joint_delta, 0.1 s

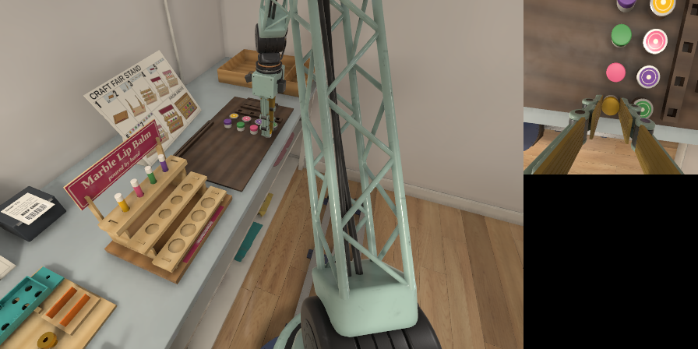R joints 30 41 96 0 43 -60, 731 -405 847, 0 0 -100, 50 -87 0, 32. Torso joints 10. Base. Head -38 44. Camera 45 160 1443, 57 -44 -70, -61 -79 0

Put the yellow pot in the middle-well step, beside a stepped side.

R500500499500500500468 B500500500
